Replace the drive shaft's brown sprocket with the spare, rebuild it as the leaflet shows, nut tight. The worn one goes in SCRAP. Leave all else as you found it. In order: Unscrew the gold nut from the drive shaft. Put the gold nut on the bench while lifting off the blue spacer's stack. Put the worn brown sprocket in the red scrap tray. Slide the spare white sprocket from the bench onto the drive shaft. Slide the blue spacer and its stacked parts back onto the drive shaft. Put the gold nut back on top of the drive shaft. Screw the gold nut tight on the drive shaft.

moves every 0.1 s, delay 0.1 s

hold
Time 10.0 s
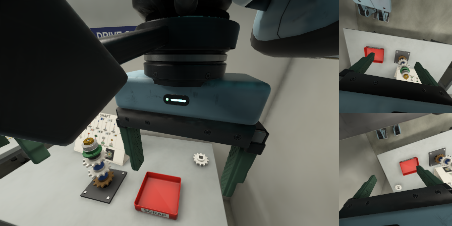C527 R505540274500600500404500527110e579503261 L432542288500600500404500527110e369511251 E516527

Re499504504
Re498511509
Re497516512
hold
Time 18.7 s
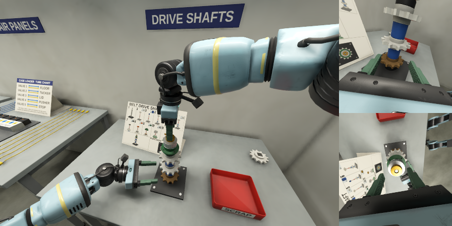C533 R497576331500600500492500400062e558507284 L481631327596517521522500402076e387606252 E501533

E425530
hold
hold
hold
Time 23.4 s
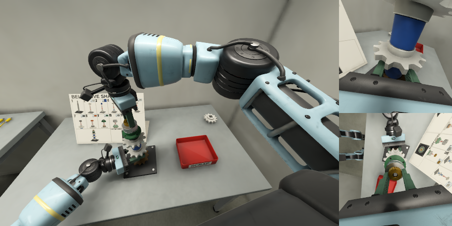C540 R464580324500600500429500571034e540525311 L468631328585517551551499414044e395607229 E483540

R497502497500444499500
R497502497500444499500
R498502497500444499500
R499502497500444499500
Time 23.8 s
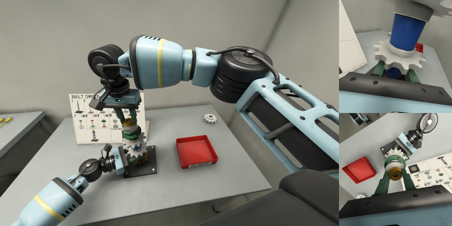C540 R464580324500600500400500495034e540528311 L468631328585517550551499414044e395607229 E483540

R499502497500444499500
R500502497500448499500
R500502497500467499500e498501500
R501502498500488499500
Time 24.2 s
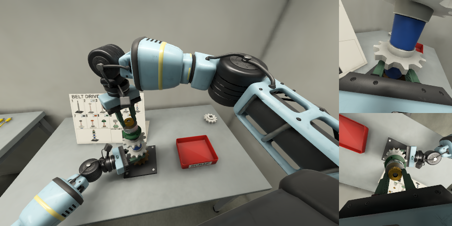C540 R463580324499600500435499424034e540531312 L468631328585517550551499414044e396607229 E483540

hold
R501502498
R501502498500501499510
R501502498500509499500
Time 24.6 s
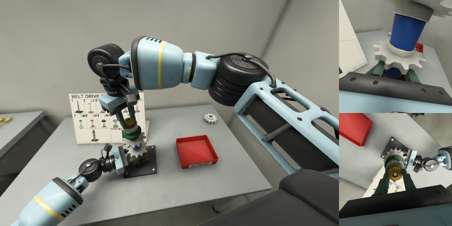C540 R463579324499600500443499418034e540530312 L468631328585517550551499414044e396607229 E483540

R500502498500520499500
R500500499501535500500
R500500500501548500500
R500500501500554500500
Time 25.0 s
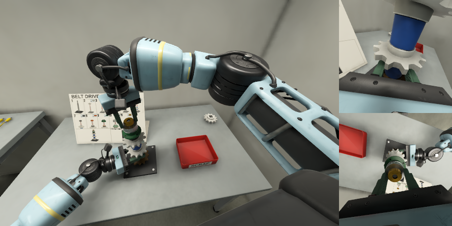C540 R464580323500600500416500446044e540530312 L468631328585517550551499414044e395607229 E483540

R499500500500555501500e499493499
R499499500500555501500
R500500500500555501500
R500501500500555501500
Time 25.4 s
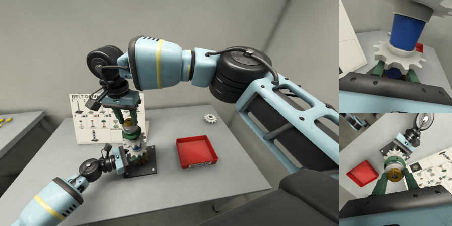C540 R463580324500600500404500527044e540528311 L468631328585517550551499414044e396607229 E483540

R500499500500555501500e500492498
R500499500500555500500
R500500500500555500500
R500501500500555501500e501491497
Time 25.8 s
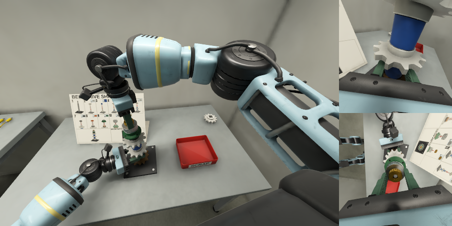C540 R463581324500600500456500590044e540525310 L468631328585517550551499414044e396608229 E483540

R500500500500555501500
R500499500500555501500
R500499500500555501500
R500500500500555500500
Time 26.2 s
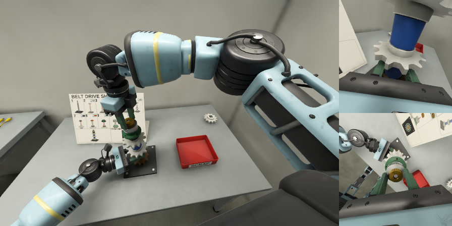C540 R464580323500600500537500593044e540521309 L468631328585517550551499414044e395607229 E483540

R500500500500554500500
R500500500500554500500e498490495
R499499500500555501500
R499500500500555501500
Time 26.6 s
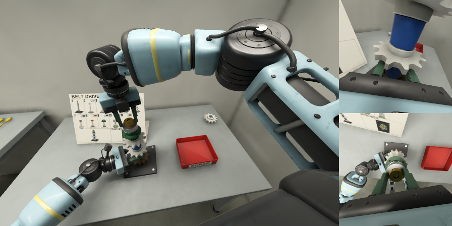C540 R464580323500600500594500535044e539517307 L468631328585517550551499414044e395607229 E483540

R500500500500555501500
R500500500500555500500e496486491
R500499500500555500500
R500499500500555501500
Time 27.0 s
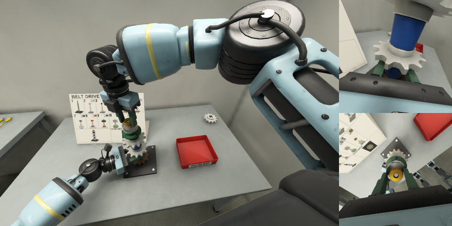C540 R463580324500600500589500454044e538513305 L468631328585517550551499414044e395607229 E483540

R500500500500551501500
R500500500500531500500
R500500500500511500500
hold
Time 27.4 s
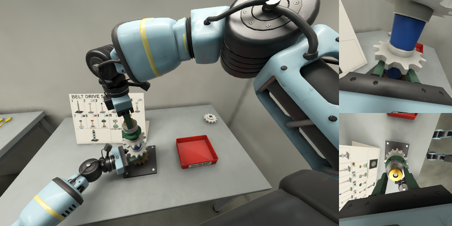C540 R464580323500600500548500412044e536509302 L468631328585517550551499414044e396607229 E483540

hold
R500500500500490500460
R500500500500479500460
R500500500500464499460
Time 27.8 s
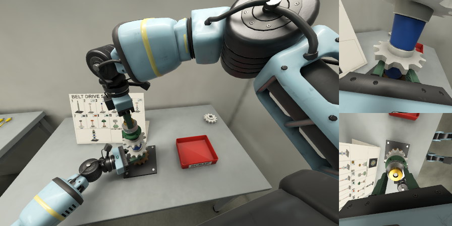C540 R464580323500600500556500417038e537509302 L468631328585517550551499414044e396607229 E483540

R500500501500452499464
R500501502500447500500
R499501502500445499500
R499501502500445499500
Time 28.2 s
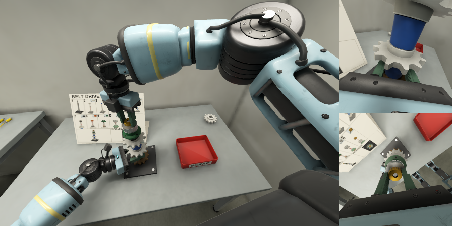C540 R464580323500600500597500475035e538513305 L468631328585517551551499414044e395607229 E483540

R499501502500445500500
R498501502500445500500e500508504
R498501502501444500500
R497501502501444500500
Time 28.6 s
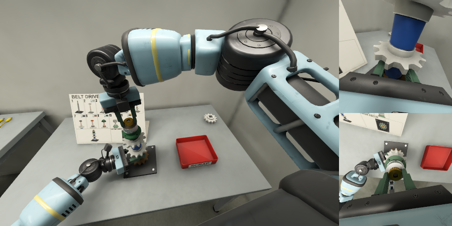C540 R464580323500600499584500555035e539518308 L468631328585517551551499414044e395608229 E483540

R497501502501445500500
R497501501500445500500
R497501501500445500500
R497501500500444500500
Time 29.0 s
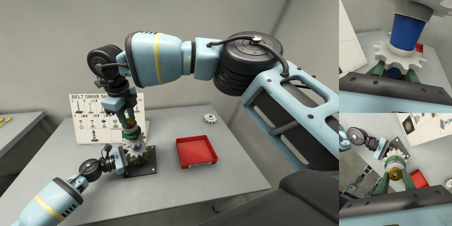C540 R464580324501600500516500599035e540522309 L468631328585517551551499414044e395608229 E483540

R496501500500444501500e499506502
R496502499500444500500e500505501
R497502499500445500500e500507502
R497502499499444500500
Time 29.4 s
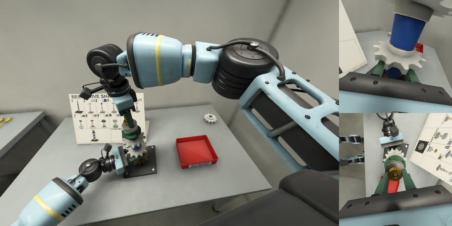C540 R464580324501600501437500578035e540524310 L468631328585517551551499414044e395607229 E483540

R497502498499444500500
R497502498499444500500
R498502498499444499500
R498502498499445499500
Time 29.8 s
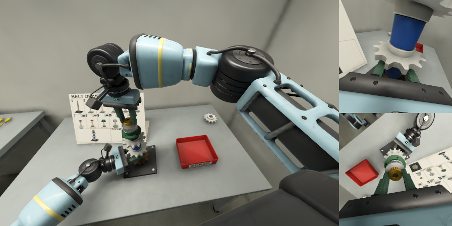C540 R464579324499600501400499505035e540527311 L468630328585517551551499414044e395607229 E483540

R499502498499445499500e499502500
R499502498500444499500
R499502498500448499500
R500502498500467499500
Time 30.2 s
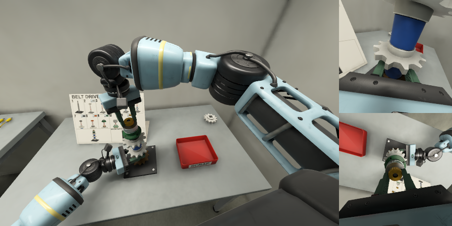C540 R463580324499600500429499430035e541529312 L468631328585517550551499414044e396607229 E483540

hold
hold
hold
R500502498500509499510
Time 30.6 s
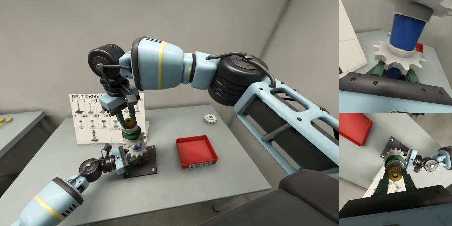C540 R463580324499600500443499418035e541530312 L468631328585517550551499414044e396607229 E483540

R500502498500520499509
R500502498500536499500
R500502498500549499500
R500502498500555500500
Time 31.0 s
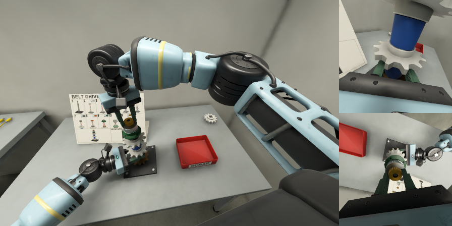C540 R464580324499600500416499446035e540530312 L468631328585517550551499414044e396607229 E483540

R500502498500555500500
R500500500500555500500e499492498
R499499500500555500500 Le497498501
R500499500500555500500
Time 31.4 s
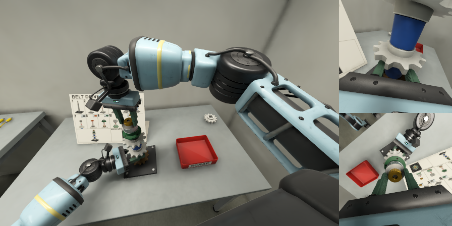C540 R463580324500600500404500527044e540528311 L468631328585517550551499414044e396608229 E483540

R500500500500555501500
R500499501500555501500e502490497
R500501500500555501500
R500500500500555500500
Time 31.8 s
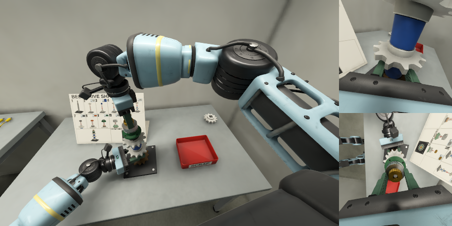C540 R464580324500600500456500590044e540524310 L468631328585517551551499414044e395607229 E483540

R500500500500554500500
R500499500500555501500
R500500500500555501500
R500500500500555500500e497489495
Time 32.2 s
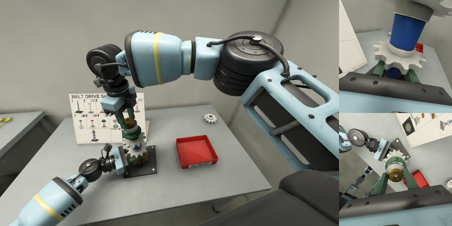C540 R464580323500600500537500593044e540521309 L468631328585517551551499414044e395607229 E483540

R499500500500555500500
R500499500500555501500
R500500500500555501500
R500500500500555500500
